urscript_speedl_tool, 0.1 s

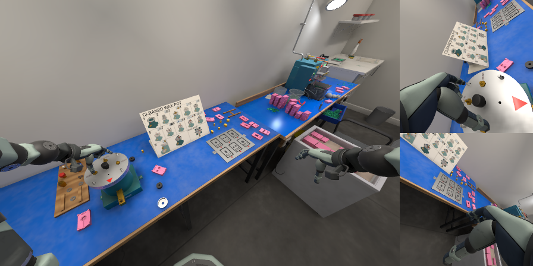R 395 427 275, 1 100 -1, -8 1 100, 81, tips 13 -10 103, 18 89 104, 3 90 105, -11 90 102. L -417 473 338, 0 100 2, -26 2 -96, 60, tips 12 10 103, 13 -89 104, 5 -36 62, -9 -34 55. Base. Camera 1503, 0 67 74, 100 0 0

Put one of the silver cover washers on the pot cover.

speedl(in_tool([0.000, 0.000, 0.000, 0.00, 0.00, 0.00]), a=5) # right
rq_move(0) # right
set_thumb([0.000, 0.000, 0.000]) # right
set_index([0.000, 0.000, 0.000]) # right
set_middle([0.000, 0.000, 0.000]) # right
set_ring([0.000, 0.000, 0.000]) # right
speedl(in_tool([0.000, -0.001, -0.017, -0.01, -0.01, -0.22]), a=5) # left
rq_move(65) # left
set_thumb([0.000, -0.026, 0.005]) # left
set_index([0.000, 0.000, 0.000]) # left
set_middle([0.000, 0.000, 0.000]) # left
set_ring([0.000, 0.000, 0.000]) # left
set_base([0.000, 0.000, 0.00])
